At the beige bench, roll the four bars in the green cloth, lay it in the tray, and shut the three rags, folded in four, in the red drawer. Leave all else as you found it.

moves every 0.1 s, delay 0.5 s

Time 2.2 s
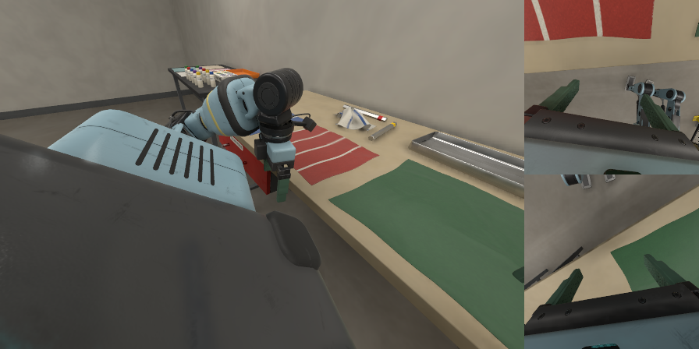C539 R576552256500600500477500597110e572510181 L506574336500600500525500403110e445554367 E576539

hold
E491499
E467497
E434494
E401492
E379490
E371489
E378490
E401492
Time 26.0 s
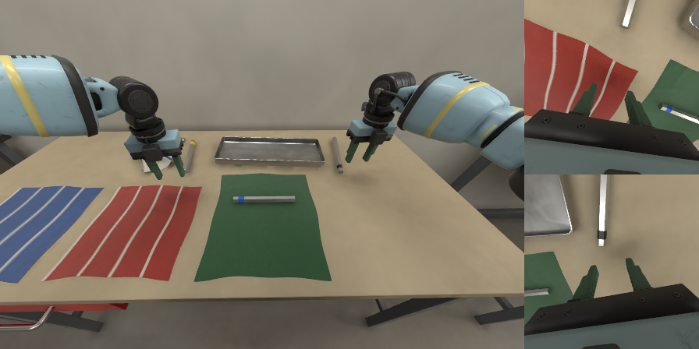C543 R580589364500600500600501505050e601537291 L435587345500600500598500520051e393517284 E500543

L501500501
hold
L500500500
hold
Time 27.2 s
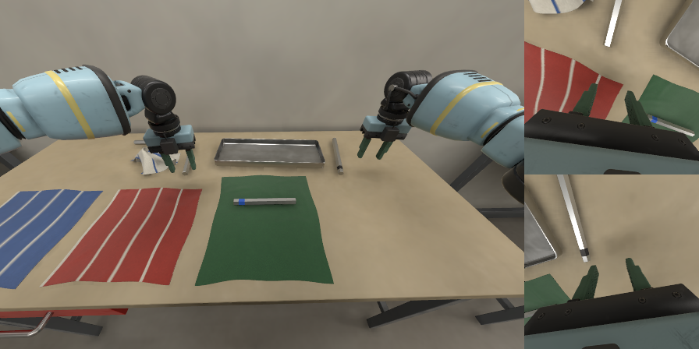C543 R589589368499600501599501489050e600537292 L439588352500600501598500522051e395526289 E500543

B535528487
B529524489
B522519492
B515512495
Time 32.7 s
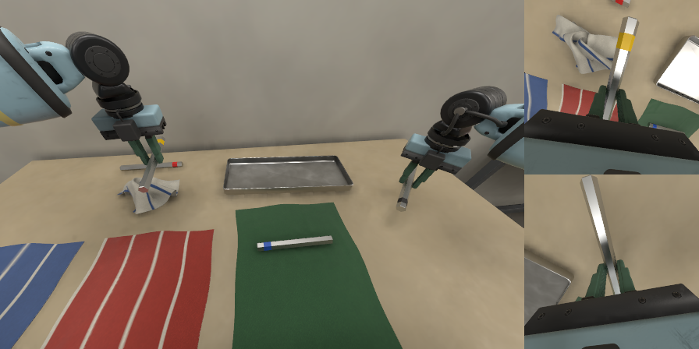C543 R604590337500600500576500435021e630538265 L431569337500600501597500523021e382522277 E500543

L499499500
L497498499
L495497498
L492495498
L489494497e495494493
L487492496e494492491
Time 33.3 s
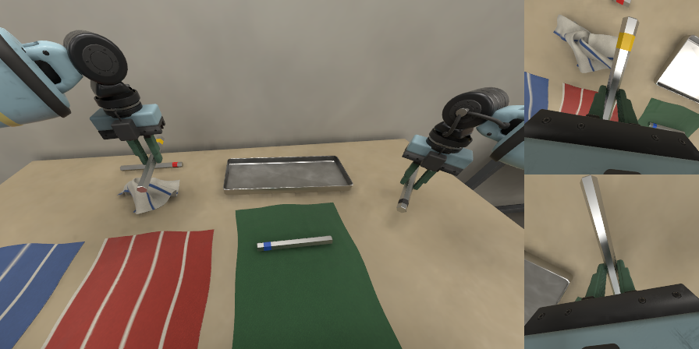C543 R604590337500600500576500435021e631538265 L431569337500600500597500523021e382523277 E500543

L485491494500499500500e493490489
L482490493e493490489
L480489493e491491486
L478489492500499500500e490491484
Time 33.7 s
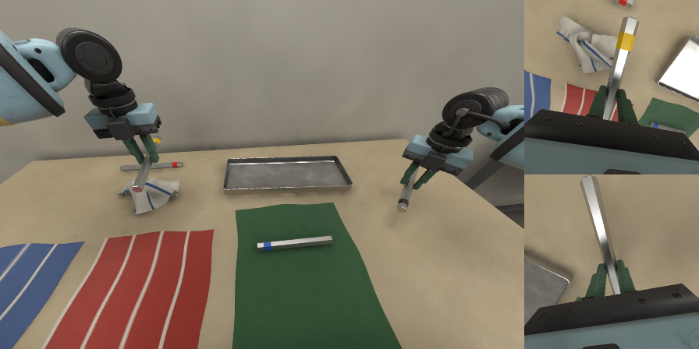C543 R604590337500600500576500435021e631538265 L428567336500600500597500523021e380521275 E500543

L477488490e490491483
L476488488499499500500e489492481
L474488486499498500500e489491480
L474489485500498500500e489491478
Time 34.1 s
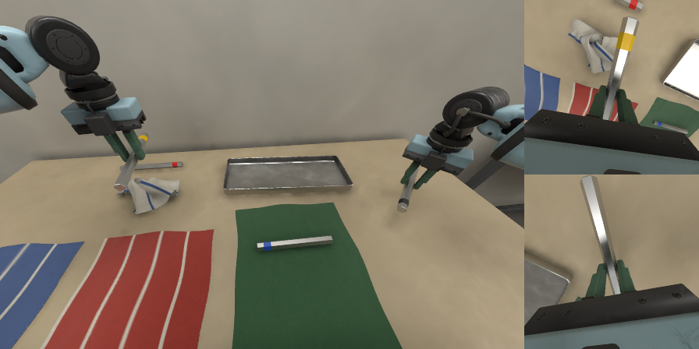C543 R604590337500600500576500435021e631538265 L420563334500600500597500524021e377517269 E500543

L474490484e489493477
L474490482500498500500e489495476
Re500496500 L474491480e489495475
L474494479500498501500e489498475
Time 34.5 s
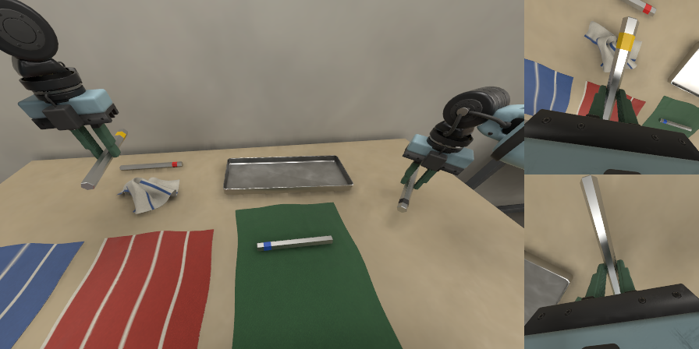C543 R604589337500600500576500435021e631538265 L410558329500600500597500525021e372513261 E500543

L475495479e489500475
L477497478499499500500e490501475
L479499478e491502476
L481501478e491505476
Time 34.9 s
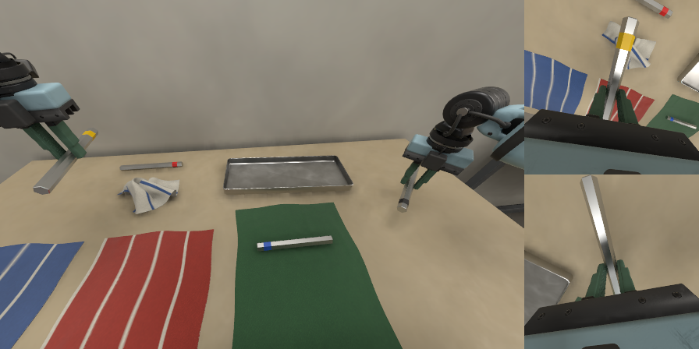C543 R604589336500600500576500435021e631538265 L398553321500600500596500528021e367511250 E500543

L483502478e491508477
L486505478e491511478
L488507479500501500500e492511479
L491508480500502500500e493512481
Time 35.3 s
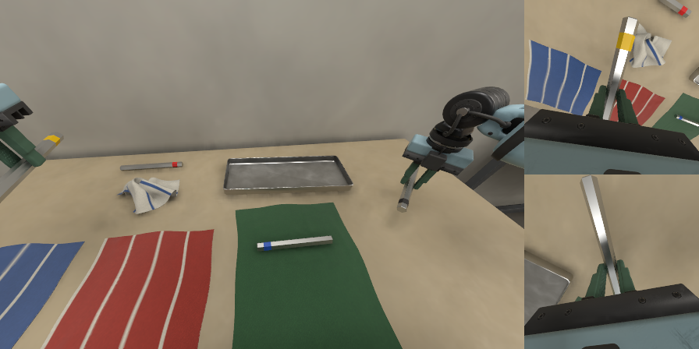C543 R604590337500600500576500435021e631537265 L388552312500600500595500530021e362512239 E500543

L494509482500503500500e493515484
L496510483500503500500e494517487
L499511485499504500500e495516490
L501511487499505500500e495518491
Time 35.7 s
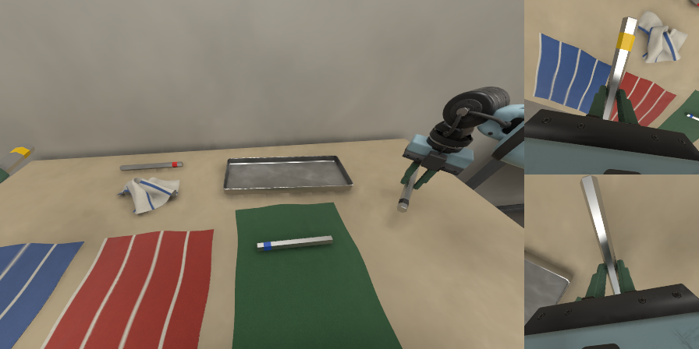C543 R604589337500600500576500435021e631537265 L380554302500600500595500530021e358517229 E500543

L503510488500505500500e496517493
L504510490500504500500e497516495
L505509492500504500500e498511496
L506509493500505501500e499506496
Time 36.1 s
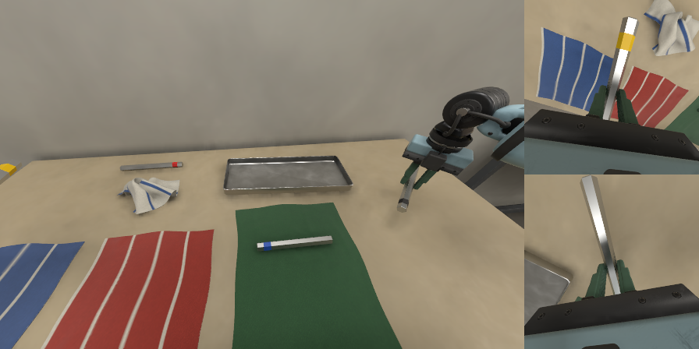C543 R604590337500600500576500435021e631537265 L378558294500600500597500525021e355524222 E500543

L509510493500507501500e500499494
L518517491499513500500e500497494
L527519491500517499500e499510502
L527515493500516499500e497523509
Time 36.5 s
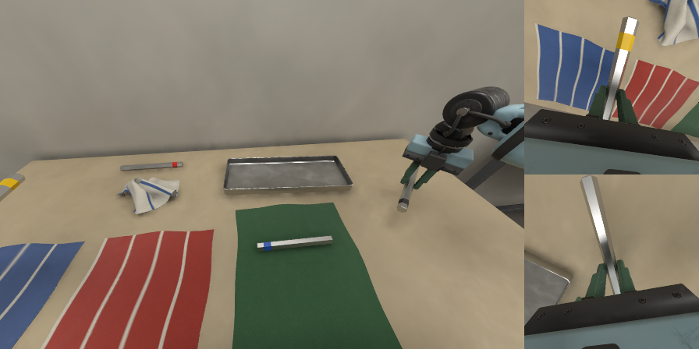C543 R604590336500600500576500435021e631537265 L379563289500600500598500518021e354531220 E500543

L522510496500514500500e498525515
L519506498500512500500e500520515
L518505498499511500500e500517515
Re501497500 L518504498500511500500e501512514
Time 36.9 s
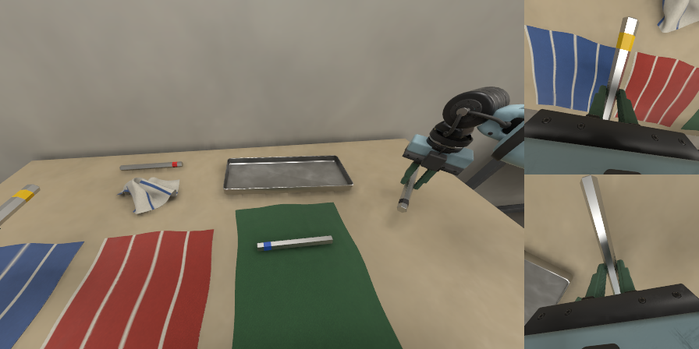C543 R604590337500600500576500435021e631537265 L386570286499600500600501503021e353533219 E500543

L517503499500511500500e501510514
L516502499500511499500e502508514
L516501499500510499500e502505513
L515501498500509500500e502503512
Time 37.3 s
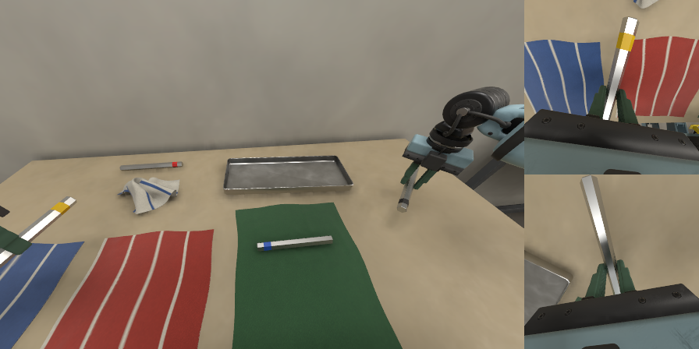C543 R604590337500600500576500435021e631537265 L396574284500600500598500482021e353542225 E500543

L513501498500509500500e502501510
L512501498500509500500e502500509
L511500498500508500500e502501509
L509499499500507500500e502502509
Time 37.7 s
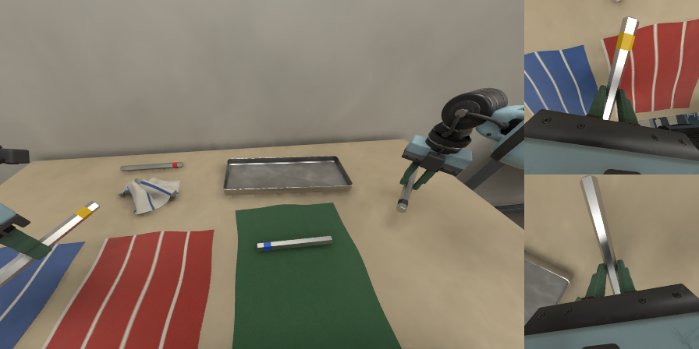C543 R604590337500600500576500435021e631537265 L403575284500600500594500466021e354546231 E500543

L508500499500506499500e501500505
L507499499500505500500e500498504
L505499499500504500500
L504500499500503500500
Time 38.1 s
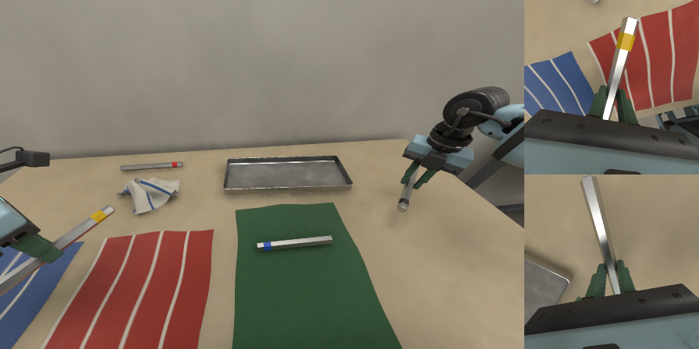C543 R604590337500600500576500435021e631537265 L409576283500600500588500453021e355546235 E500543

L502500499500502500500
L501499500
hold
hold
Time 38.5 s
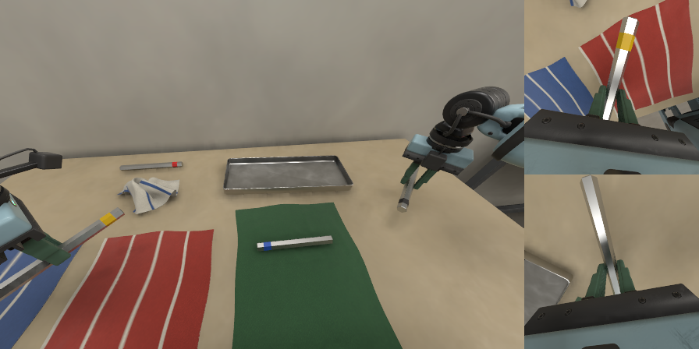C543 R604590337500600500576500435021e631537265 L412576283500600500584500445021e355546238 E500543

R499499499500501500500 L505501501500502500500
R499499498500503500500 L512502503500506500500
R500500498500505500500 L521503506500509500500
R500500498500506500500 L527503508500512500500e513506533
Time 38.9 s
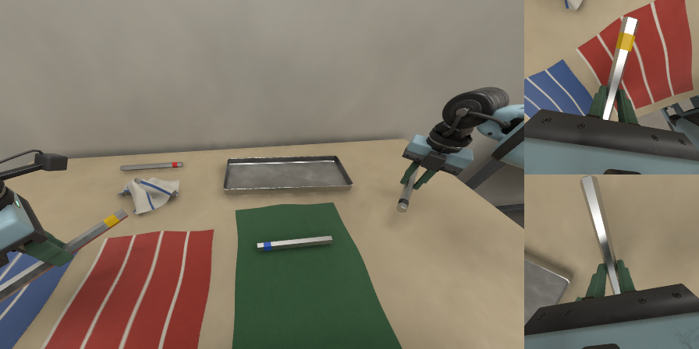C543 R604590337500600500576500435021e631537265 L413576283500600500582500443021e356546238 E500543

R499500497500507500500 L532504509500514500500e516500536
R498499496500508500500 L535505509500515500500e518497537
R498499495500508500500 L536505510500516500500e521494537
R498499496500508501500 L537505510500516499500e522489534
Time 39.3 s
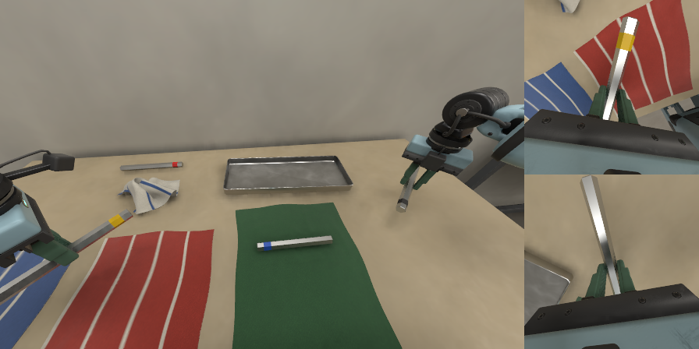C543 R604590336500600500574500432021e631537264 L417577284500600500579500439021e358549245 E500543

R499499496500508501500 L537505510500516499500e523489532
R499500496500508500500 L536505510501516500500e525497532
R499500496500508500500 L537505509501514500500e528494531
R499499496500508500500 L540506506500513500500e532492531
